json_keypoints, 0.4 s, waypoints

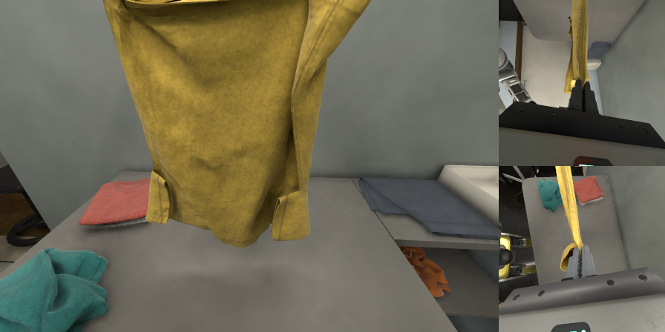R 402 7 1276, 14 53 -83, 94 18 28, 4. L 361 220 1273, 32 -71 -63, 94 19 27, 3. Base. Head 14 29. Camera 128 23 1206, 85 22 -48, 25 -97 0
{"right": {"points": [385.1, -56.9, 1376.2, 390.7, 4.8, 1272.7, 413.5, 9.2, 1279.4]}, "left": {"points": [322.4, 304.5, 1348.0, 372.1, 221.8, 1275.8, 350.7, 217.5, 1269.6]}, "base": [0.0, 0.0, 0.000], "head": [0.250, 0.498]}

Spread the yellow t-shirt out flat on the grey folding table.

{"right": {"points": [350.4, -77.2, 1370.1, 333.8, -19.9, 1265.2, 359.0, -15.1, 1267.0]}, "left": {"points": [270.6, 289.4, 1342.0, 303.3, 204.2, 1263.4, 283.8, 200.3, 1262.0]}}
